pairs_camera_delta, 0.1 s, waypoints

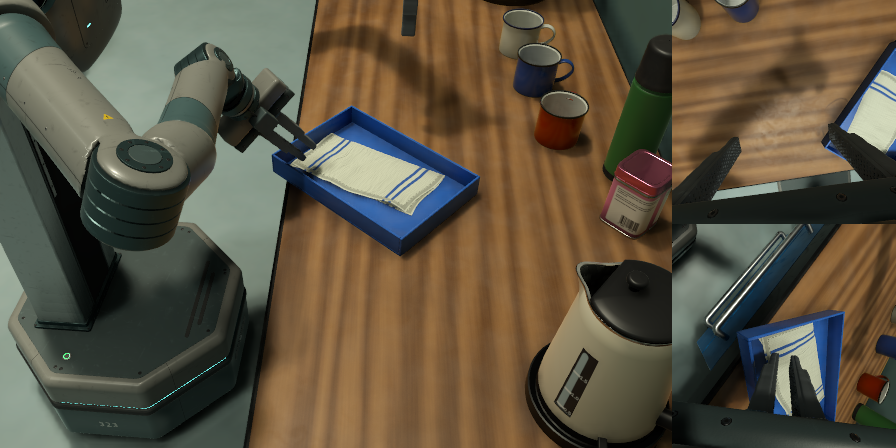R -58 -135 1222, 53 34 78, 68 -72 -14, 16. L 136 -400 1292, 0 71 71, -8 70 -71, 128. Camera 1624, 0 -71 -70

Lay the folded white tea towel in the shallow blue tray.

R: position x=+0 y=-21 z=-35 rotation rx=-7.0 ry=-7.9 rz=+9.0 | L: position x=+0 y=+0 z=+0 rotation rx=-0.1 ry=+0.0 rz=+0.0
